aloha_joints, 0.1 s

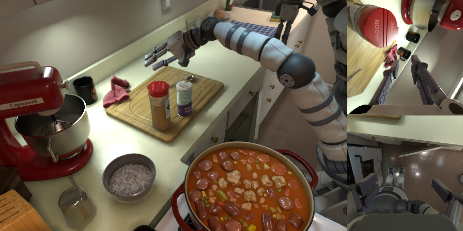R joints 168 28 79 80 -39 -115 59, 310 -139 248, 0 0 -100, 0 -100 0, 120. L joints 164 2 20 53 -50 -48 -22, 664 218 257, 80 25 -55, 37 51 78, 30. Torso joints 398. Camera 194 865 687, 40 -65 -64, -87 -49 -5
[2.867, 0.040, 0.354, 0.933, -0.875, -0.842, -0.389, 0.25, 2.940, 0.482, 1.386, 1.395, -0.683, -2.014, 1.035, 1.00, 0.398]

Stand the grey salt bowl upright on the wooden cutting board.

[2.864, 0.084, 0.298, 0.834, -0.832, -0.946, -0.327, 0.25, 2.941, 0.481, 1.386, 1.394, -0.684, -2.014, 1.035, 1.00, 0.398]
